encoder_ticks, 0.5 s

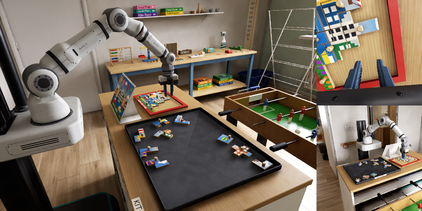R joints -17 56 76 0 48 -68, 683 192 75, 0 0 -100, 100 -9 0, 28. Torso joints 552. Base. Camera 235 -860 536, 30 85 -42, 93 -36 -5
1853,2680,2918,2048,2595,1280,28,552,0,0,2048

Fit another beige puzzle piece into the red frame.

1980,2584,3133,2044,2478,1186,28,552,0,0,2048
